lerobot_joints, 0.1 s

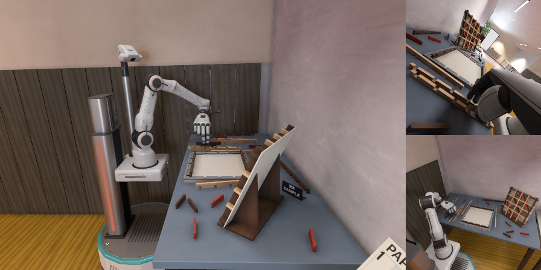R joints -36 11 110 -77 117 98, 461 94 62, -1 -24 -97, -3 -97 24, 13, tips 21 49 177, 34 83 178, 9 84 178, -14 57 94, -30 55 85. Torso joints 350. Base. Camera 504 -1375 554, -4 96 -29, 100 3 -3
{"j1.pos": -36.4, "j2.pos": 11.1, "j3.pos": 109.9, "j4.pos": -76.6, "j5.pos": 116.6, "j6.pos": 98.5, "grip.pos": 9, "thumb_x.pos": 21.2, "thumb_y.pos": 49.4, "thumb_z.pos": 176.5, "index_x.pos": 34.0, "index_y.pos": 83.2, "index_z.pos": 177.8, "middle_x.pos": 8.8, "middle_y.pos": 83.5, "middle_z.pos": 177.5, "ring_x.pos": -13.8, "ring_y.pos": 57.4, "ring_z.pos": 93.7, "little_x.pos": -29.9, "little_y.pos": 55.1, "little_z.pos": 84.8, "t1.pos": 350.1, "forward.pos": 0.0, "left.pos": 0.0, "turn_left.pos": 0.0}

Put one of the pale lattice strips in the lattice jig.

{"j1.pos": -36.1, "j2.pos": 12.1, "j3.pos": 110.2, "j4.pos": -75.5, "j5.pos": 115.4, "j6.pos": 100.4, "grip.pos": 9, "thumb_x.pos": 21.3, "thumb_y.pos": 49.5, "thumb_z.pos": 176.6, "index_x.pos": 34.0, "index_y.pos": 83.3, "index_z.pos": 177.8, "middle_x.pos": 8.8, "middle_y.pos": 82.9, "middle_z.pos": 177.5, "ring_x.pos": -13.8, "ring_y.pos": 57.5, "ring_z.pos": 93.9, "little_x.pos": -30.1, "little_y.pos": 55.3, "little_z.pos": 83.9, "t1.pos": 350.0, "forward.pos": 0.0, "left.pos": 0.0, "turn_left.pos": 0.0}
